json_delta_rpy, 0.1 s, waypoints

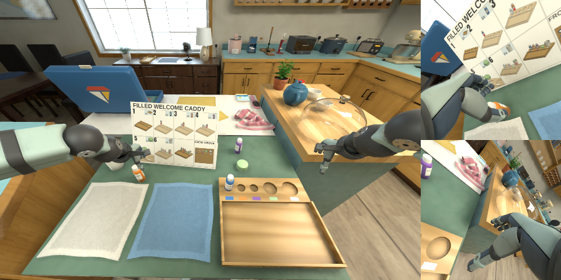R 450 -379 996, -1 0 -100, 92 -38 0, 81, tips 13 -10 103, 18 89 104, 3 90 105, -11 90 102. L 490 270 937, 2 -10 -99, -95 -31 1, 50, tips 13 -8 105, 18 -71 105, 3 -71 105, -11 -71 102. Base. Head 0 42. Camera 137 0 1373, 74 0 -67, 0 -100 0

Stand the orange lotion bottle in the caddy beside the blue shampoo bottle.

{"right": {"position": {"x": 0.6, "y": -0.7, "z": -0.1}, "rotation": {"roll": 0.5, "pitch": 0.0, "yaw": 0.0}}, "left": {"position": {"x": 1.7, "y": 24.5, "z": -3.6}, "rotation": {"roll": 3.7, "pitch": 0.8, "yaw": 2.4}, "thumb": {"thumb_x": 0.1, "thumb_y": -0.2, "thumb_z": -0.5}, "index": {"index_x": -0.1, "index_y": 0.8, "index_z": 0.0}, "middle": {"middle_x": 0.0, "middle_y": -0.2, "middle_z": 0.0}, "ring": {"ring_x": 0.0, "ring_y": -0.2, "ring_z": 0.0}}, "base": {"forward": -0.3, "left": -0.1, "turn_left": 0.0}, "head": {"pan": 0.1, "tilt": 0.0}}
